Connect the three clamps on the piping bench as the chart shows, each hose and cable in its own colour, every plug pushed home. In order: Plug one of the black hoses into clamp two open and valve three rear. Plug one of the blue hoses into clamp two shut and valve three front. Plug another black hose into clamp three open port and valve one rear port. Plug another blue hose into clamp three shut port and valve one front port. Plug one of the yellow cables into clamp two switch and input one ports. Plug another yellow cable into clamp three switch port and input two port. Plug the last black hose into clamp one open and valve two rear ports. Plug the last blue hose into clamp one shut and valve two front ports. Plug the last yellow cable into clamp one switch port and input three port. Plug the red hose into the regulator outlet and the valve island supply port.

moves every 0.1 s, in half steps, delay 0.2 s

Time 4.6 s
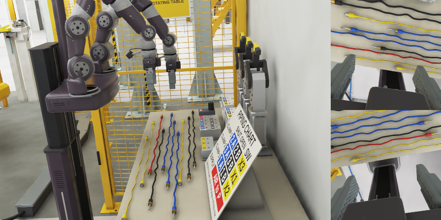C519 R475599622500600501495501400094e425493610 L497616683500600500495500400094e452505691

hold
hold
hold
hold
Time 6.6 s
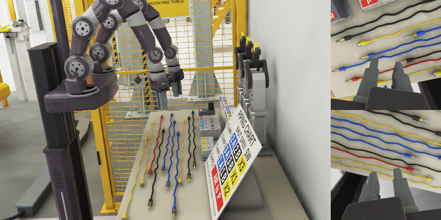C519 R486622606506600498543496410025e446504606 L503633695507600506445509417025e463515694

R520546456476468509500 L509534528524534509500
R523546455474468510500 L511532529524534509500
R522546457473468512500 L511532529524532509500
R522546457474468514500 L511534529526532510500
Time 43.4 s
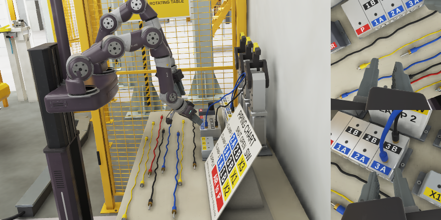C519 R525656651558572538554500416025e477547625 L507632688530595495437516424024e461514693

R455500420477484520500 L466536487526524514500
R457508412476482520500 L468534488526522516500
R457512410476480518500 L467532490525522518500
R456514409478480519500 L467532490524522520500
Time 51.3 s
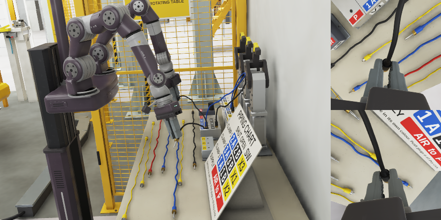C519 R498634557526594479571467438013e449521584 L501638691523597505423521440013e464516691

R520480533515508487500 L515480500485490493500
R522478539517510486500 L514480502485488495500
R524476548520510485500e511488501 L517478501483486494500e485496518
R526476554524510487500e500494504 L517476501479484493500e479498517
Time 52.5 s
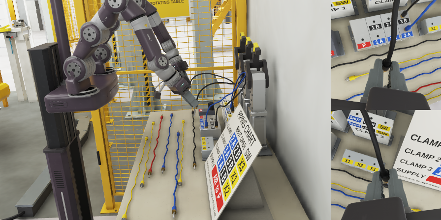C519 R520613593560579512536487408013e453507592 L518620692538587469455488412013e459511705

R560508547517508486500e542534519 L519498502485488495500
R567532535510506492500e554550516 L515516500491492496500
R573550527505504494500e561564515 L512526499495496498500
R578560522502502495500e561574515 L507534499496498498500
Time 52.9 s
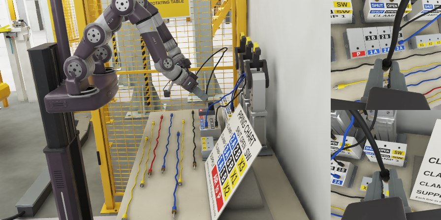C519 R532613605569570518528498404013e457510597 L523618692543581460463475411013e460513708

R576564521502502496500e558580513 L504534500496498498500
R574562521502502496500e553584513 L504534500
R567556517 L504532500499498497500
R559548516502502496500 L503528499
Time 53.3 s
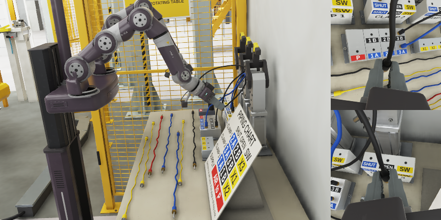C519 R548625610571568519526499404013e471526600 L525625692544579458464472411013e465519710

R541534512 L500516500
R524518505 L498510499500498500500
R508508502
R500502500
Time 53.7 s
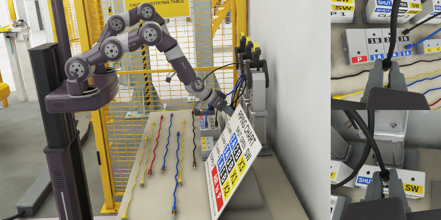C519 R562636613572567519525500403013e478541602 L527631692545579458465472411013e468524711

R498498499
hold
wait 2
R498498499
R499498497
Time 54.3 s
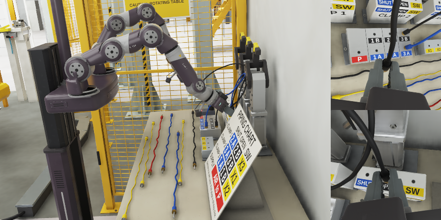C519 R563637614572567519525500403013e479543603 L527632692545579458465472410013e468525711

L499498497
hold
hold
hold
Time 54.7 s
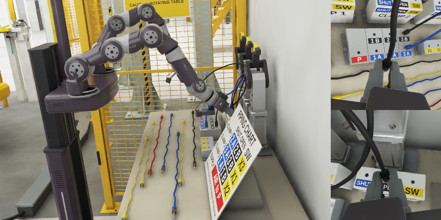C519 R563637613572567519525500403013e479543602 L527632692545579458465472410013e468525710

hold
R505498502504500491500
R514500504506500483500
hold
R501502498502500496500
R498504499
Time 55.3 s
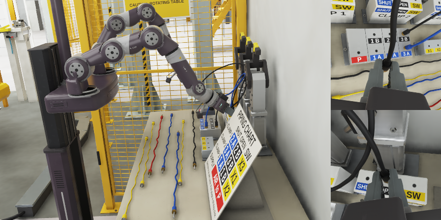C519 R565637614576562520525500403013e480545602 L527632692545579458465472410013e469525710

R497506501
R497508501
R496514498
R496518498
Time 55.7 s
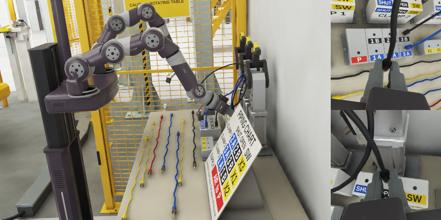C519 R565638614577560521525501403013e480547602 L527632692545579458465472410013e469525710

R496522500
R497522501
R496522500
R496524500
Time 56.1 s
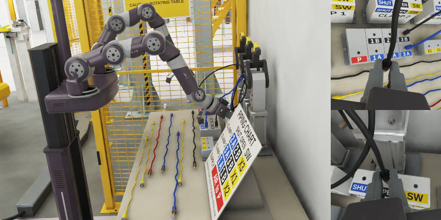C519 R565642614577560520525500403013e481550602 L527632692545579458465472410013e469525710

R496526500 L498498499
R496528500
R496524500
hold
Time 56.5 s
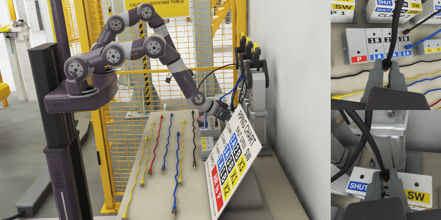C519 R565645614578559521525500403013e482554602 L526632692545579458465472410013e469525710

hold
R496506500
R496500500
hold
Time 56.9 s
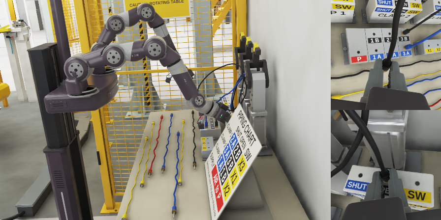C519 R565647614578559521525500403013e482555602 L526632692545579458465472410013e469525710

hold
hold
hold
hold
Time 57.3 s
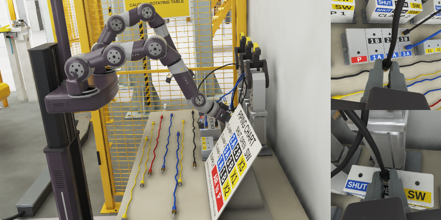C519 R565647614577560520525500403013e482554602 L527632692545579458465472410013e468525710

hold
R496498500500500500514
R496498500500500500512
hold
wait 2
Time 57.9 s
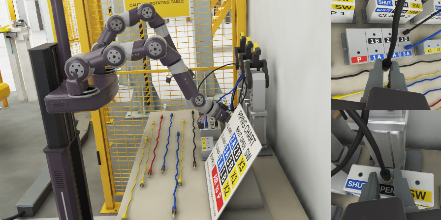C519 R565647614577560520525500403025e482554602 L527632692545579458465472410013e468525710

R496496498
R492494498
R484492497499500502500 L498498499503500499500
R475488493500500504500 L498498499507500499500
R457476489498500510500 L497500497514500498500
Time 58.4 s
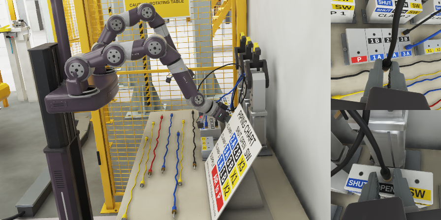C519 R564646614577560520525500403025e482553602 L527632692545579458465472410013e468525710

R439466485495500515500 L500502496520500496500
R425454481495500522500 L510510493521500492500
R416448477495500526500 L520520489518500489500
R414446476494500528500 L531532485512498483500
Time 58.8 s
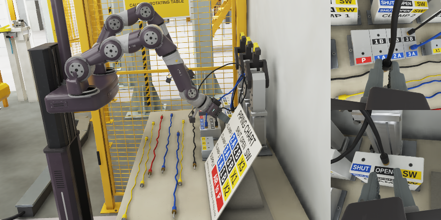C519 R553641611572567519525500403025e479543601 L528632691547582467465484408013e467524707

R411446477493498530500 L541542483506498481500
R411446479493498530500 L546546481502498477500
R410448481492500527500 L547548480500500476500
R412456486493500521500 L541544483499500478500
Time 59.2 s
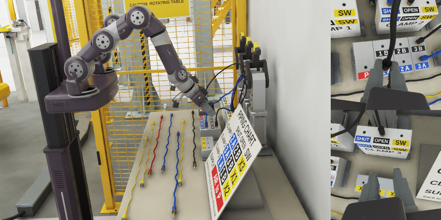C519 R534629606556581516525501403025e469524599 L535641688556578474464495407013e469532702

R414464491496500514500 L534538487498498479500
R431478497498500508500 L524524491500498487500
R453490503 L513514495500500491500
R475498502 L506506496
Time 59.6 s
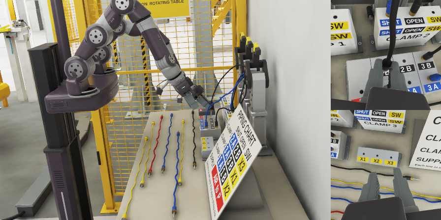C519 R517619603546588512525500403025e456509599 L544650684567569473464499407013e473548700

hold
R495502502
hold
hold
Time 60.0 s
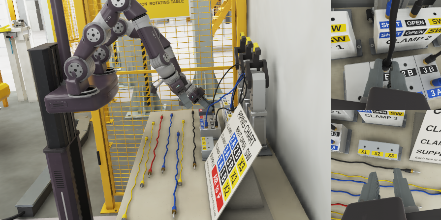C519 R513619603545589512525500403025e453506599 L546652683569567473463500407013e473552699

hold
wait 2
R497500501
hold
hold
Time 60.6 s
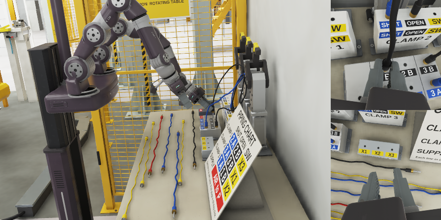C519 R512619603544589512525500403025e453507599 L546652683569567473463500407013e473552699

L505500498498500495500
L512504497497500492500
L508508497499500493500
L501508498
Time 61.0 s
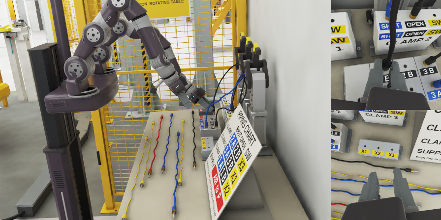C519 R512619603544589512525500403025e453507599 L547652683571565472463500407013e474552699

L498510499
L497512501
L497516501
L497522501
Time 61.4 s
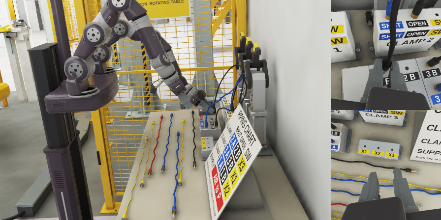C519 R512619603544589512525500403025e453507599 L548655683572564472463501407013e474556699

L497522501
L497522501
L496522500
L495526502
